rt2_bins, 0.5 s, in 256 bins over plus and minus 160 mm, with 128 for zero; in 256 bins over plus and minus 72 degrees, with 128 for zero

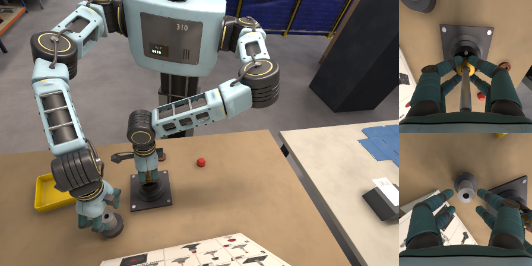R 596 -79 964, 0 1 -100, -100 9 0, 40, tips 19 -28 131, 19 28 131, -19 28 131, -19 -28 131. L 454 1 957, 0 0 -100, -92 -38 0, 8, tips 19 12 129, 19 -12 130, -19 -12 130, -19 13 130. Base. Camera 784 144 1544, -69 0 -73, -12 99 11

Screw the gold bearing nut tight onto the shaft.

0 128 128 128 128 128 128 164 128 128 128 128 128 128 128 128 128 128 128 128 128 128 128 128 128 62 255 128 128 128 128 128 128 128 128 128 128 128 128 128 128 128
